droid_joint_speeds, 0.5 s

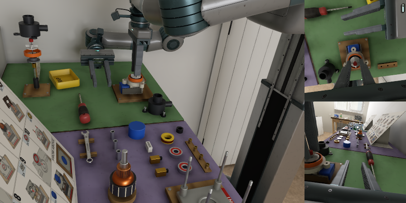R joints 24 20 -5 69 91 -93 91, 602 -173 58, 0 94 -34, 100 0 0, 40. L joints 71 -7 -94 87 71 -88 95, 475 -183 99, 0 0 -100, 0 -100 0, 28. Torso joints 870. Base. Camera 734 712 484, -31 -82 -48, -95 30 10

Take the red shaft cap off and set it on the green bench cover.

[0.00, 0.00, 0.00, 0.01, 0.00, 0.00, 0.00, 0.69, 0.02, 0.00, 0.02, 0.02, 0.02, -0.03, 0.01, 1.00, 0.000, 0.000, 0.000, 0.000]
